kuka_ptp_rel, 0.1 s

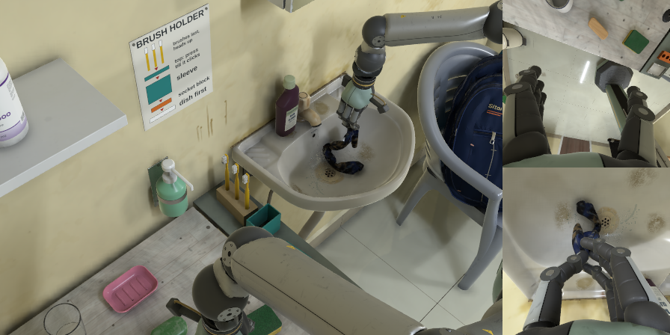R joints 92 52 -106 80 -73 1 43, 592 -394 139, 7 -1 -100, 24 97 0, 0, tips 0 -5 144, 23 1 145, 0 11 149, -23 -2 146. L joints -18 133 9 109 -62 33 -142, 460 446 338, 0 0 -100, 0 -100 0, 126, tips 0 76 145, 23 -74 147, 0 -74 147, -23 -74 147. Torso joints 858. Base. Camera 233 755 1259, 34 -57 -75, -85 -53 1

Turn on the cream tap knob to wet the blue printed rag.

; hold
